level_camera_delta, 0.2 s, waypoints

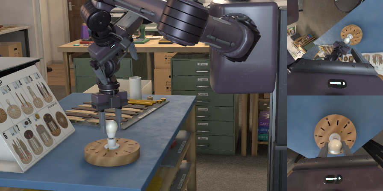R -124 473 1503, 0 100 0, 87 0 50, 43. L -81 252 1380, 23 78 58, -75 52 -41, 110. Base. Camera 574, -1 24 97, 100 4 0

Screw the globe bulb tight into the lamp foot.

R500501501500557500494 L500500500500500500500 B500500500
